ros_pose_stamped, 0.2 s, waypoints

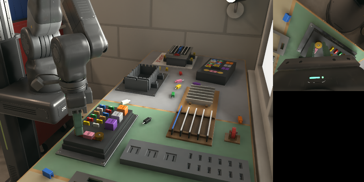R 346 -251 61, 1 0 -100, -61 80 0, 24. Base. Camera 697 -773 466, -29 85 -43, 95 33 0
pose: {position: {x: 0.3459, y: -0.2508, z: 0.0610}, orientation: {x: -0.320, y: 0.948, z: 0.000, w: 0.003}}
gripper: {position: 0.0241}
base: {forward: 0.0000, left: 0.0000, turn_left: 0.000}

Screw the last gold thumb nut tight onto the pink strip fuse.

pose: {position: {x: 0.3463, y: -0.2507, z: 0.0615}, orientation: {x: -0.064, y: 0.998, z: 0.000, w: 0.003}}
gripper: {position: 0.0005}
